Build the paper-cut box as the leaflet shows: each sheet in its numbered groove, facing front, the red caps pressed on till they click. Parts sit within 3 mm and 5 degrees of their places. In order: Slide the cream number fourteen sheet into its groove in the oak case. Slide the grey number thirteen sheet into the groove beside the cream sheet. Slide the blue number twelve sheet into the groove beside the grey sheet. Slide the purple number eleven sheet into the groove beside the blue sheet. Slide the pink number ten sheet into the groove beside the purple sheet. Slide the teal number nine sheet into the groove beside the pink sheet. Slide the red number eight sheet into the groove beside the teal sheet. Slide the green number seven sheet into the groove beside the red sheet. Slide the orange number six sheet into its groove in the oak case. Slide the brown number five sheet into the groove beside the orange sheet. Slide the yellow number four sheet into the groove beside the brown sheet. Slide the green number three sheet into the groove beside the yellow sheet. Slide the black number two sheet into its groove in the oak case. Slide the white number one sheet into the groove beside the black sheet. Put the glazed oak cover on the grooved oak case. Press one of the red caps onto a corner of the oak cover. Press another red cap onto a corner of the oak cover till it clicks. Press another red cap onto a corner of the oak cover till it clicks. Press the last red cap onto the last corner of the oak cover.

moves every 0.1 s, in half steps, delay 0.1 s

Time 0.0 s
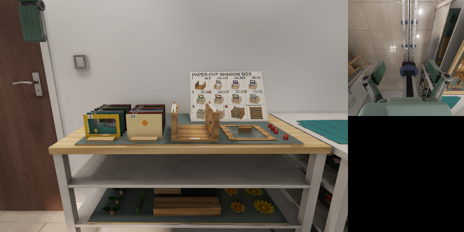C515 R454492307500600500499500600096e478442308

hold
B503500500
B511500500
B521499500
B532499500
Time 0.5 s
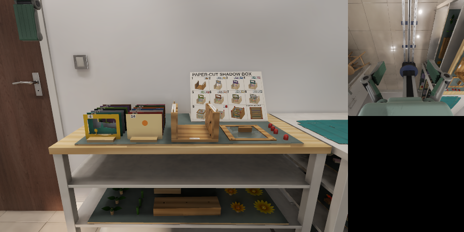C515 R450492307500600500499500600096e473442308

B542499500
B550498500
B556498500
B561498500
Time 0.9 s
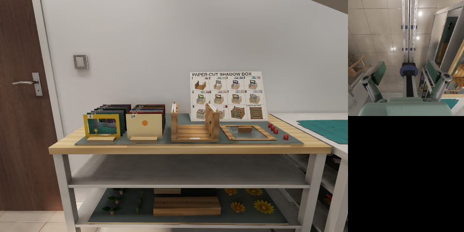C515 R429492308500600500499500600096e453442309

B565498500
B567498500
B567498500
B565498500
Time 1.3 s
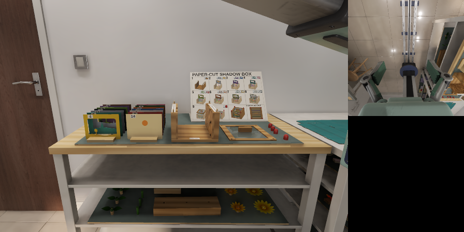C515 R400492308500600500499500600096e424442309

B561498500
B555498500
B548498500
B541499500
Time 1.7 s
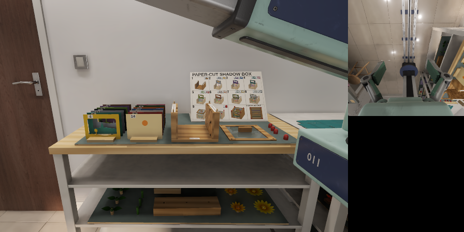C515 R377492309500600500499500600096e404442310

B532499500
B521499500
B510500500
hold
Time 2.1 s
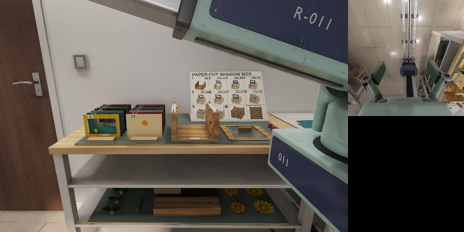C515 R365492309500600500499500600096e389442310

hold
hold
hold
hold
R504502505500500500460
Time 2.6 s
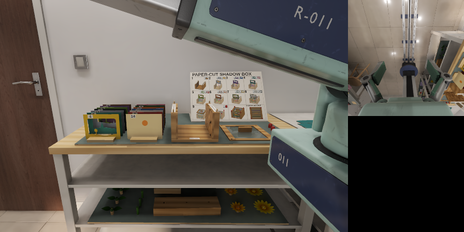C515 R365492309500600500499500600096e389442310

R521508524500500500460
R543516550500500500460
R564522577500500500460
R578528591500502500460
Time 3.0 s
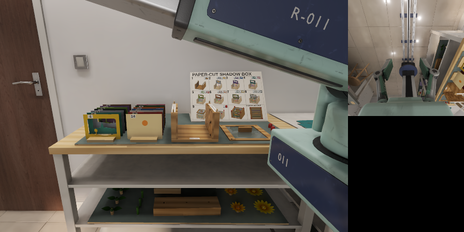C515 R371494316500600500499500600055e395444316

R584530599500502500466
R588532601
R588532601
R587532602
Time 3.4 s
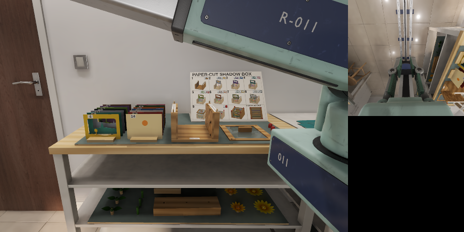C515 R385499332500600500500500600021e409450331

R587532602
R587532602
R587532602
R587532602502502499500
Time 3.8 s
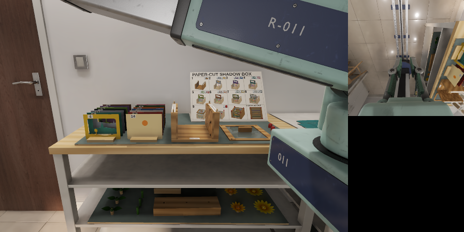C515 R398504348500600500500500600021e420454342

R587532602
R588532601
R587532600
R587532600
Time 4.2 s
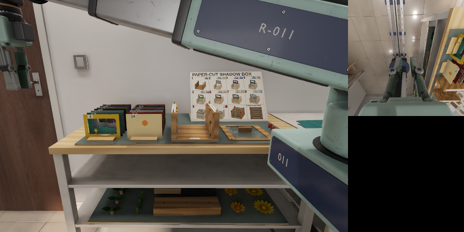C515 R412509365500600500501500600021e434459357

R587530602
R587530602500502500500
R587530602
R588532601
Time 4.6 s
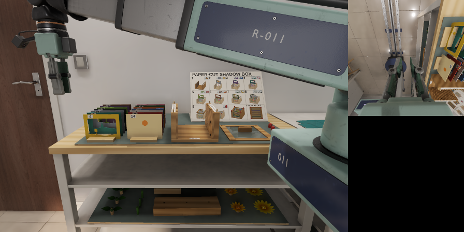C515 R427514382500600500501500600021e448464371

R588532601
R588532601
R587532602
R587532602
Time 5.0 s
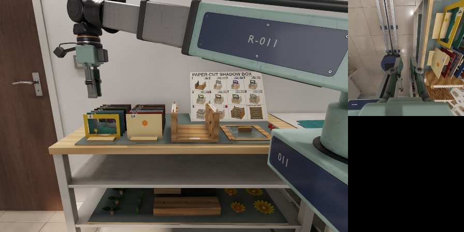C515 R443521401500600500501500600021e465470389

R587532602502502499500
R588530601
R588532601
R587532602
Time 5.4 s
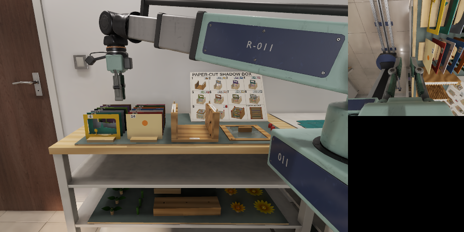C515 R458526418500600500502500600021e477474403

R585532601
R583534598
R572548583
R556560563
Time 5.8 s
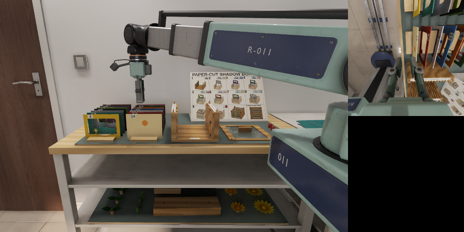C515 R471531433500600500502500600021e486478414

R532550538
R516532518
hold
hold
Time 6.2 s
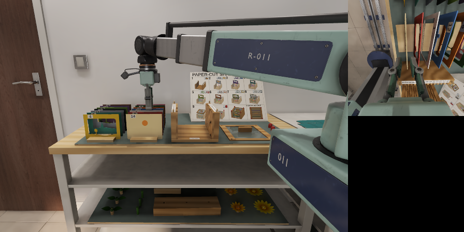C515 R476539439500600500502500600021e492485421

R500502500
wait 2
R498516501
R497530500
R497542500
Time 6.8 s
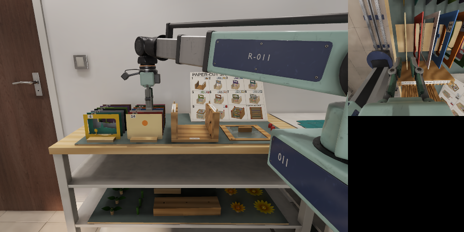C515 R476539440500600500502500600021e492486421

R497542500
R498530501
hold
R500504500
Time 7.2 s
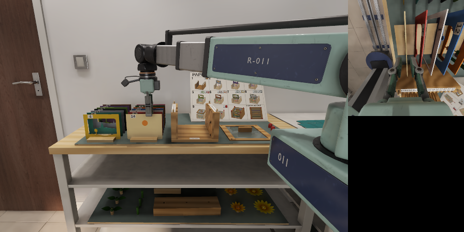C515 R476546440500600500502500600021e492491421

R500500500500500500479
hold
hold
hold
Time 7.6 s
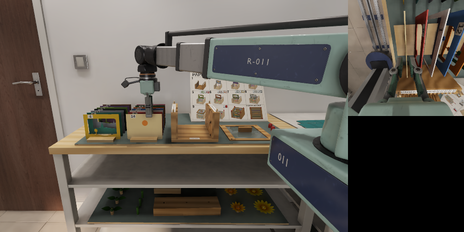C515 R476547440500600500502500600001e492492421

hold
hold
R500494500
R500466500
R500432500
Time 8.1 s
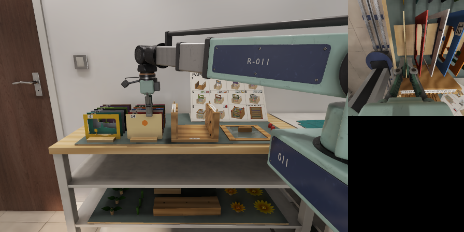C515 R476546440500600500502500600001e492492421

R500400500
R500380500
R505372504
R516372511
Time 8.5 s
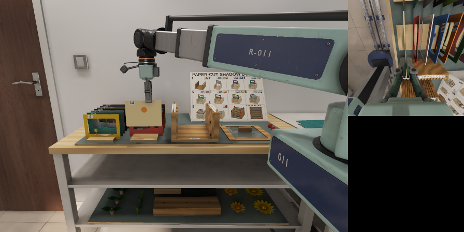C515 R476527440500600500502500600001e492475421

R541388527
R566408543
R590442557
R604470566
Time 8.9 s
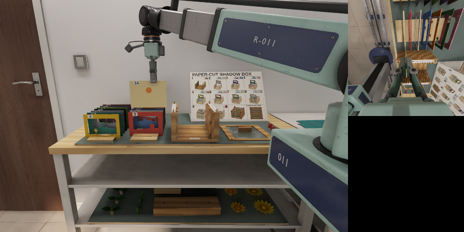C515 R483511444500600500502500600001e496463424

R612490570
R615496573
R615500573
R615500573
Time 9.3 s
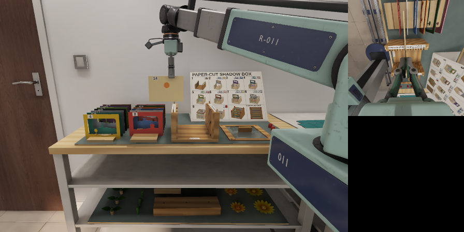C515 R501509456500600500502500600001e511460434

R615500573
R613502572
R600514564
R582526553
